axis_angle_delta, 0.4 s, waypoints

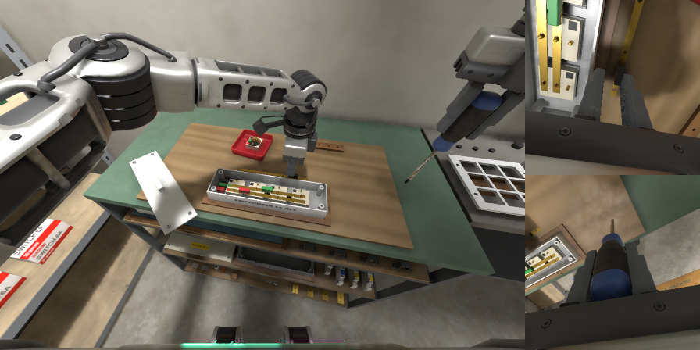R 370 -315 264, 0 0 -100, -47 -88 0, 29. L 459 -78 67, -1 0 -100, 98 -20 -1, 19. Base. Head 0 50. Camera 117 0 449, 64 0 -77, 0 -100 0

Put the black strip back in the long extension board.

right position: 0.0 0.0 0.1; gripper: 0.0
left position: 0.9 -1.1 -2.1; rotation: -0.03 -0.49 0.87 0.5
base: 0.0 0.0 0.0
head: 0.4 -1.0
